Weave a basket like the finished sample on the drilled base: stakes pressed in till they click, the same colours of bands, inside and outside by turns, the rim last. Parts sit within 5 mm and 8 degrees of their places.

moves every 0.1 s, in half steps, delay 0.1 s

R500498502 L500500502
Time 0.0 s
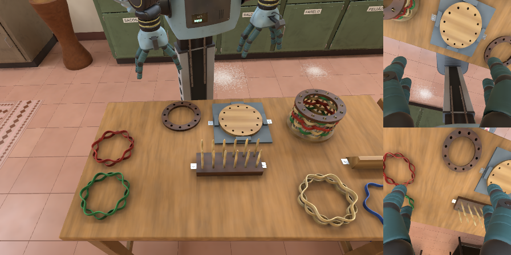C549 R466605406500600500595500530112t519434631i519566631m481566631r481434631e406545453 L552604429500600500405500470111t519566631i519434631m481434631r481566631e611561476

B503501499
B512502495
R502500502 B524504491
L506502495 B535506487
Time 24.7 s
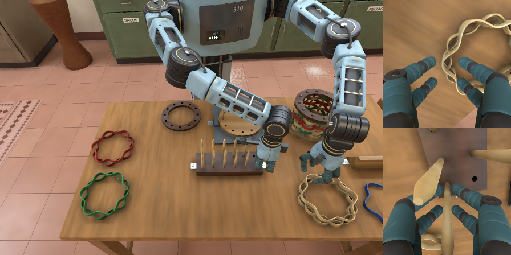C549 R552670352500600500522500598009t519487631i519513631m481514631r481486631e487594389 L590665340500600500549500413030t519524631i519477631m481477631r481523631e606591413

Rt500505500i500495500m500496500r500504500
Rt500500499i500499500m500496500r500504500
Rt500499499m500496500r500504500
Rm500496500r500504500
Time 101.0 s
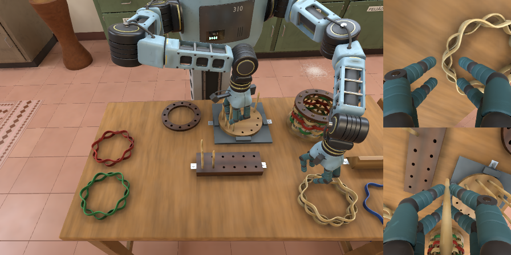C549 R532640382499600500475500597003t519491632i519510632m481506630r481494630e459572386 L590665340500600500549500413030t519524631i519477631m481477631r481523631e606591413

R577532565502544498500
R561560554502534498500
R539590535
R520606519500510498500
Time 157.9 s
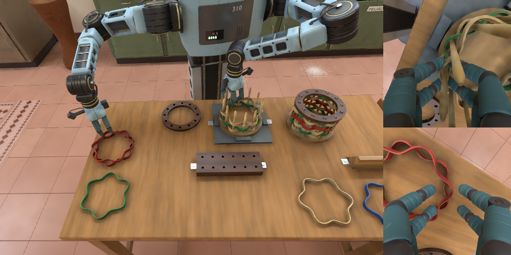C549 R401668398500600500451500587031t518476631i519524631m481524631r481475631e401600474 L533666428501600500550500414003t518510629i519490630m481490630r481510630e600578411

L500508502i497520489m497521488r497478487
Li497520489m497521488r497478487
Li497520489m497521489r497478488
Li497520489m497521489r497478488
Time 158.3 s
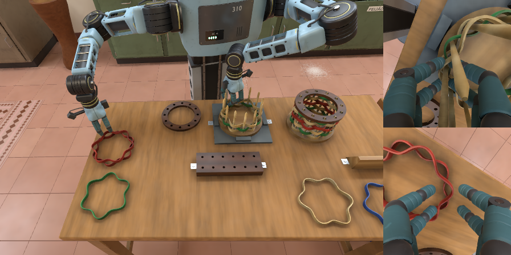C549 R401668398500600500451500587031t518476631i519524631m481524631r481475631e401600474 L533667428500600500550500413003t518510629i519490630m481490630r481510630e600578411

Li497520489m497521489r497478488
R502504502t500504500i500495500m500496500r500505500 Lt501494497i498511495m498511495r498488494
R502516502 L502498502t500501500i500501500m500500499r500500499
R502528502t500504500i500495500m500496500 L502496502t500502500i500498500m500498500r500502500
R502538502t500504500i500495500m500496500r500505500 Lt500504500i500496500m500496500r500504500
R502538502t500504500i500495500m500496500r500505500 L500494502t501510500i500489500m500489500r500511500
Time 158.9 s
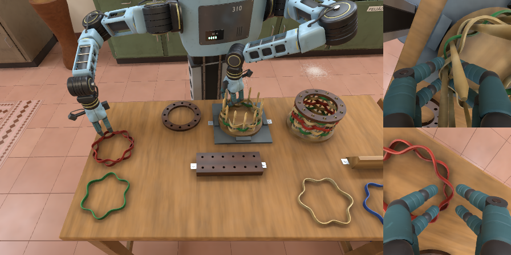C549 R401670398500600500451500587023t518480631i519520631m481520631r481480631e400600473 L533667428500600500550500413006t518512630i519489630m481488630r481512630e600578411

R503532504t500504500i500495500m500496500 L500490502t501513501i500487501m500487501r500513501
R503522504t500504500i500495500m500496500r500505500 L501476504t501510501i500490501m500490501r500510501
Rt500504500i500495500m500496500r500504500 L503458504t500504501i500495501m500496501r500505501
Rt500504500i500495500m500496500r500504500 L502442502i500499500r500501500
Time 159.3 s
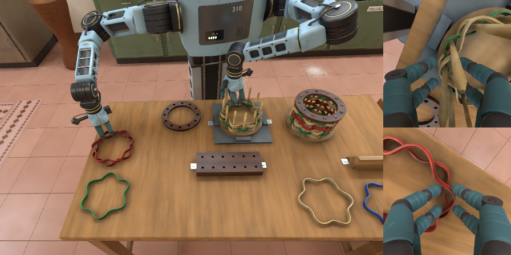C549 R401676398501600500451500587013t518485631i519514631m481516631r481485631e400600472 L533665428501600500550500414030t519524631i519477631m481477631r481523631e600577411

Rt500502500i500499500m500496500r500505500 L502432502
Rt500499500i500499499m500499500r500501500 L504416499
Rt500506498i500489495m500491496r500510496 L505396495
Rt500512495i500480490m500482491r500518491 L522394476500504500500
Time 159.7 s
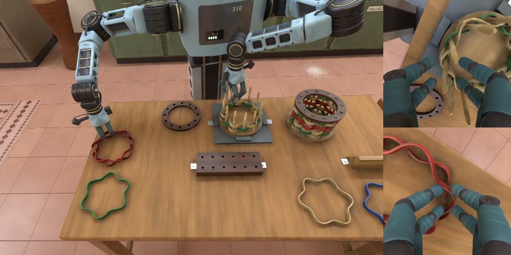C549 R401676398500600500451500587009t518487631i519512631m481514631r481487631e400600472 L533655428500600500550500414031t518524631i519476631m481476631r481524631e603572413

Rt500516492i500475486m500476487r500524486 L545414447500510500500
Ri500478488m500478489r500522488 L566442418500516500500
L582470397500520500500
L589486388500520500500e574512545
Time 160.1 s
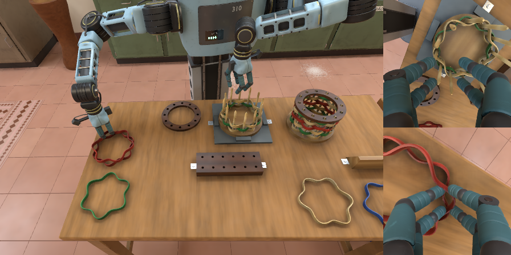C549 R401677398501600500451500587003t518489630i519509630m481511630r481491630e400600472 L540640419500600500545500411031t518524631i519476631m481476631r481524631e616567421

Re502506500 L592496385500520498500e561512541
R500488502 L592500385500522498500e549512535
R500468502 L594500383498522498500
R507440503 L596502382498522498500
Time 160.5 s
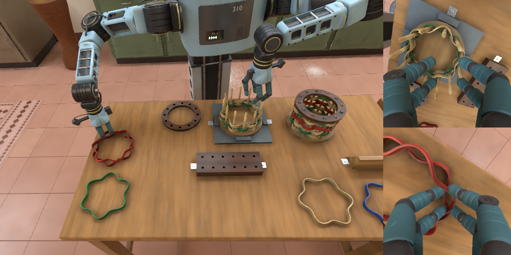C549 R401676398500600500451500587003t517489629i519509630m481511630r481490630e400600472 L551639403499600501536501407031t518524631i519476631m481476631r481524631e623569426

R517414505500498500500e505498517 L596506382498520498500
R545408510500496500500e506498519 L594516385498520498500
R581418517500490500500e507502515 L593528387498520498500
R608434522502486500500e502496510 L591542389498520498500
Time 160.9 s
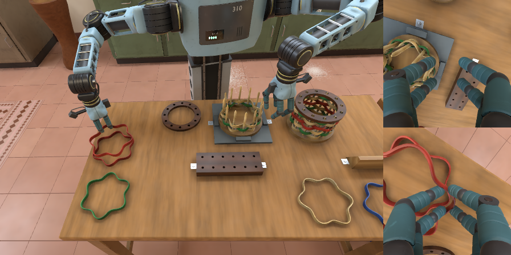C549 R405664399500600499450501586003t518489629i519509630m481511630r481491630e401600476 L567640383499600501524501403031t518524631i519476631m481476631r481524631e628573428

R627444525502484500500e498496500 L587556392498520498500
R633448514502484500500e489494474 L586566394498520498500
R631448496502482500500e480492439 L584572397496518499500
R629446474502482500500e471484402 L583574399496518499500
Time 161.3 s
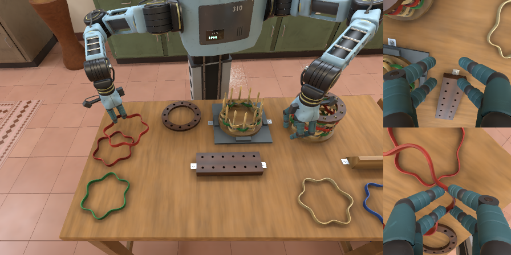C549 R421656401500600499444500583003t518489629i519509630m481511630r481491630e401599475 L579647368499600502515502401031t518524631i519476631m481476631r481524631e626577426

R626448458502482498500e474476371 L583574399496518499500
R630452453500482498500 L579578404496518499500
R633454459500484498500 L573580411496516499500
R637458470500486498500 L558578432495514497500
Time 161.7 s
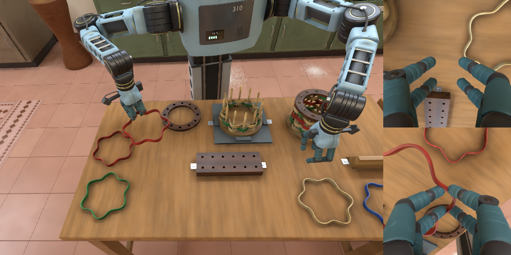C549 R441648396499600500436500577003t518489629i519509630m481511630r481491630e397596458 L591659351499600501505501400031t518524631i519476631m481476631r481524631e619585420

R641460481502486498500 L539570458
R644466495502488498500 L523552479
R646472507500488498500 L511532494
R646480519500488498500t502514494m499478489r499521489e569428359 L506516499498500498500
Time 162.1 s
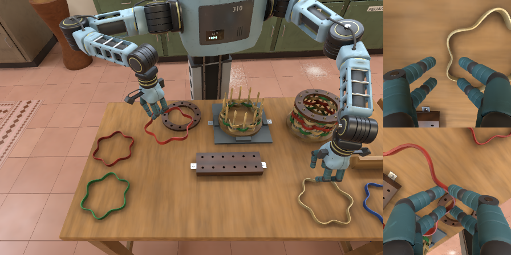C549 R465641391499600500430499571003t517489629i519509630m481511630r481491630e401584428 L598670342500600500499500400031t518524631i519476631m481476631r481524631e610594415

R644488532500488498500i499479490m499478489r499521489
R641494547500488498500
R637496558502488498500
R631498571502486498500i499479488m499479488r499521488
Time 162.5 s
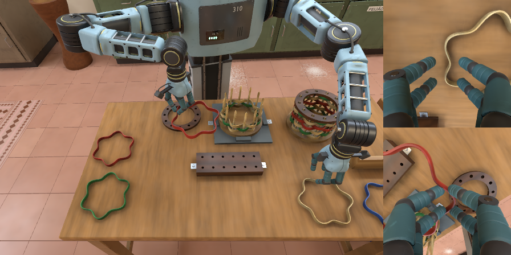C549 R487639395499600499425499566003t518489630i519509630m481511630r481490630e415573407 L599672342500600500499500400031t518524631i519476631m481476631r481524631e610595415

R625500582501486496500
R617500594501484496500
R611500603501484496500e642468434
R606500600502482498500t501514493i499480489m499479489r499521489e649472447
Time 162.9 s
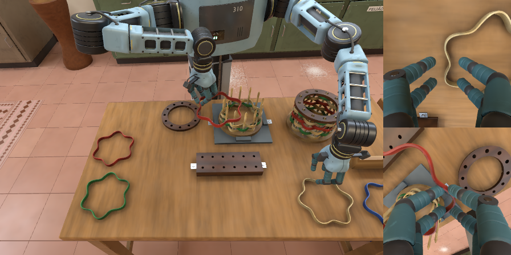C549 R504639405499600499421500561003t518489630i519508630m481511630r481490630e431569396 L599672342500600500499500400031t518524631i519476631m481476631r481524631e610595415

R606500588502482498500e651478461
R594506568502484498500
R571518544
R544522526502494498500
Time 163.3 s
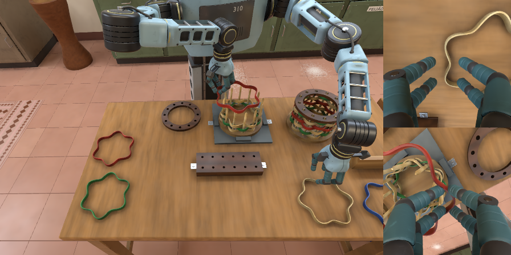C549 R521639419499600499416499553003t518489630i519508630m481511630r481490630e454565389 L599672342500600500499500400031t518524631i519476631m481476631r481524631e610595415

hold
R507508507
hold
hold
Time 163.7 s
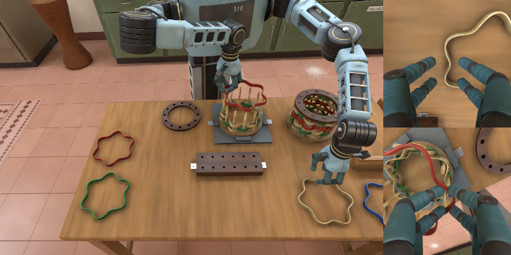C549 R526642422500600500414500551003t518489630i519508630m481511630r481490630e462566388 L599672342500600500499500400031t518524631i519476631m481476631r481524631e610595415

hold
Ri499480489m499479489r499521488
hold
R496500501i499480489m499479488r499521488 L497496505
Ri499480489m499479488r499521488
Ri499480489m499479489r499521489
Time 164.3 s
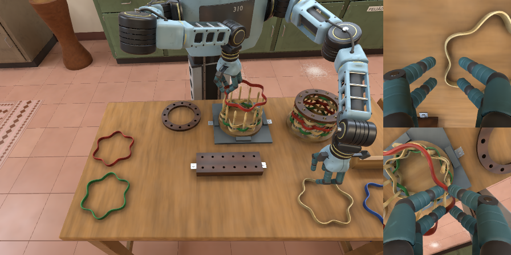C549 R526642422500600500414500551003t518489630i519508630m481511630r481490630e462566388 L599672342500600500499500400031t518524631i519476631m481476631r481524631e610595415

R498500502i499480489m499479489r499521489
Ri499480489m499479488r499521488 L498498502
Ri499480489m499479488r499521488
Ri499480489m499479488r499521488
R498502502i499480489m499479489r499521489
R498510502i499480489m499479489r499521489
R498522502500498500500i499480489m499479488r499521488
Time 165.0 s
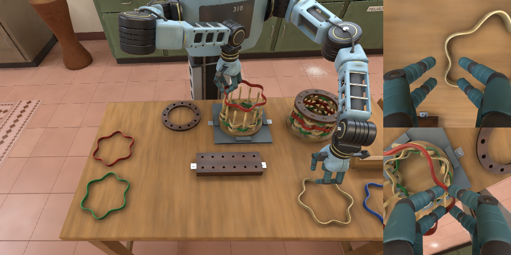C549 R526643422500600500414500551003t518489630i519508630m481511630r481490630e461566388 L599672342500600500499500400031t518524631i519476631m481476631r481524631e610595415

R498530502i499480489m499479488r499521488
R498536502i499480489m499479488r499521488
R498550502i499480489m499479489r499521489
R498562502i499480489m499479489r499521489
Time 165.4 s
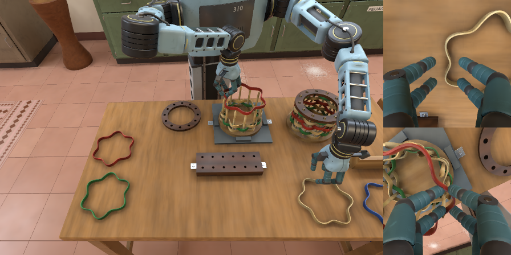C549 R526648422500600500414500550003t518489630i519508630m481511630r481490630e463569387 L599672342500600500499500400031t518524631i519476631m481476631r481524631e610595415

R498572502i498480489m499479489r499521489
R498574502i498480489m499479488r498521488
R498564502i498480489m498479488r498521488
R498550502i498480489m498479488r498521488
